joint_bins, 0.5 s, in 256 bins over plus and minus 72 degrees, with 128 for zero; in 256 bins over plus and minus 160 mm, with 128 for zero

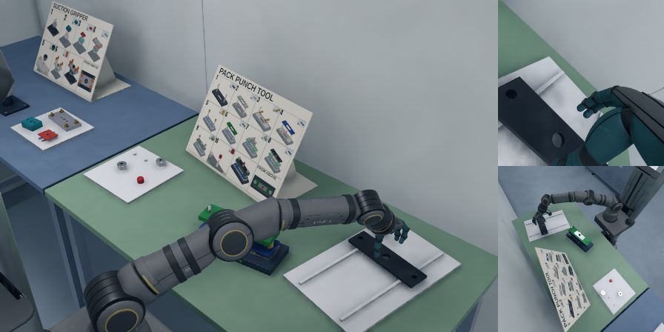R joints 20 63 -19 36 36 47 -30, 676 -255 61, 5 -1 -100, 98 -17 5, 67, tips 12 -1 104, 20 79 106, 6 80 105. Torso joints 495. Base. Camera -319 -734 1013, 60 57 -56, 69 -73 -1

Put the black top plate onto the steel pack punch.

128 129 131 134 129 121 124 213 128 128 128 128 128 128 128 128 128 128 128 128 128
